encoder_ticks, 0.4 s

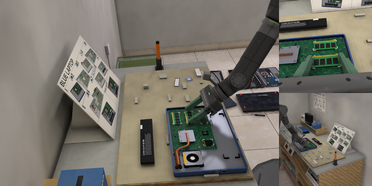R joints -49 41 104 51 -22 145, 487 329 53, 69 35 -63, 45 -89 0, 66. Torso joints 473. Base. Camera 226 1138 724, 42 -72 -55, -89 -44 -10
1491,2520,3233,2632,1794,3703,66,473,0,0,2048

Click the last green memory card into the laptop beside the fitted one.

1488,2538,3233,2602,1782,3738,56,473,0,0,2048
